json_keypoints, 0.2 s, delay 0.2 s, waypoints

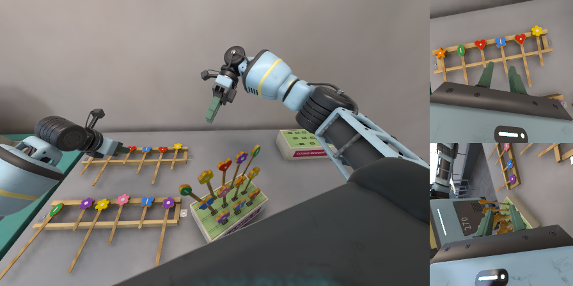R 503 -169 283, -47 63 -62, 61 -28 -75, 34. L 603 146 161, 49 -30 -82, -66 -74 -13, 33. Base. Head -21 43. Camera 99 -30 573, 68 -26 -69, -36 -93 0
{"right": {"points": [558.9, -245.6, 356.9, 486.2, -161.9, 303.4, 519.2, -177.0, 262.8]}, "left": {"points": [543.8, 181.1, 259.1, 585.7, 126.0, 157.5, 620.3, 165.2, 164.2]}, "base": [0.0, 0.0, 0.000], "head": [-0.371, 0.759]}

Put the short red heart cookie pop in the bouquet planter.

{"right": {"points": [556.1, -287.2, 391.0, 502.0, -202.3, 320.2, 539.3, -223.8, 286.9]}, "left": {"points": [566.4, 213.6, 183.3, 616.5, 165.9, 81.8, 637.6, 214.1, 83.1]}, "base": [0.2, -0.6, 0.000], "head": [-0.367, 0.759]}
